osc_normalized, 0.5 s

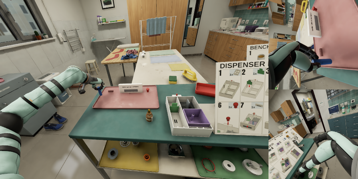R 297 -467 293, 83 39 -38, 42 -91 -1, 81, tips 13 -10 103, 18 89 104, 3 90 105. L 605 526 92, 25 40 -88, -85 53 0, 11, tips 13 -27 104, 20 -49 105, 5 -53 105. Base. Head 25 21. Camera 207 40 436, 73 40 -55, 42 -90 -10

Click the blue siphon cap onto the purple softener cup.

[0.000, 0.000, 0.000, 0.000, 0.000, 0.000, -1.00, 0.000, 0.000, 0.000, 0.000, 0.000, 0.000, 0.000, 0.000, 0.000, -0.007, -0.324, 0.090, 0.001, 0.003, -0.059, 1.00, -0.001, -0.005, -0.006, -0.005, 0.006, 0.000, 0.000, 0.000, 0.000, 0.000, 0.000, 0.000, 0.000, 0.000]
